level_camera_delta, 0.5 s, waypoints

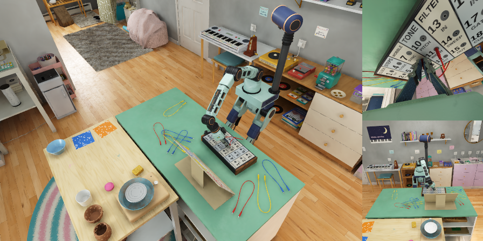R 250 1261 1071, 50 87 -1, 2 0 100, 8. Base. Camera 1342, -4 68 73, 100 6 0

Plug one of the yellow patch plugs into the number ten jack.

R497490499500500500511 B500500500
